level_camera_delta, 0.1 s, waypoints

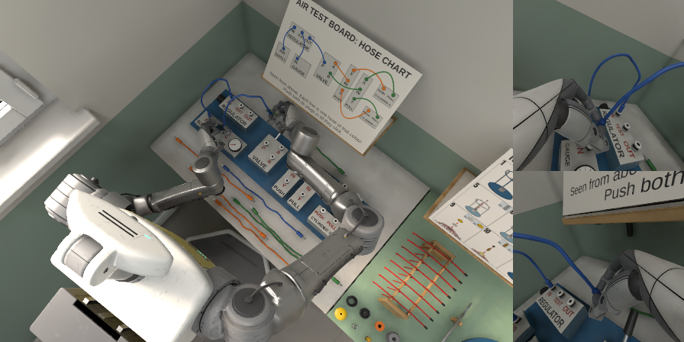R -35 1192 599, -70 67 26, 37 3 93, 0, tips 18 42 122, 18 65 123, 7 49 68, -11 46 60. L -206 1196 568, 54 56 63, 75 2 -66, 1, tips 17 -37 122, 19 -61 123, 7 -48 68, -11 -47 60. Base. Camera 2036, -7 95 31, 100 7 0

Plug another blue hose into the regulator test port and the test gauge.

R422506546505480518500t501513495i502487494m500499501r500499501 L489510508505488489499t500494498i501506497m500500500r500500500 B500500500
